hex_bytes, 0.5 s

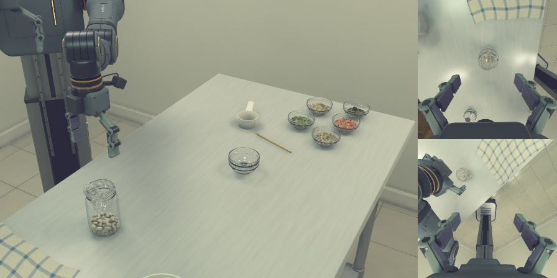R -405 381 971, 0 100 0, -97 0 -24, 106. L -247 588 938, 1 100 -6, -80 4 60, 106. Camera 814, 0 51 86, 100 0 0

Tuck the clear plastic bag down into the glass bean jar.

done
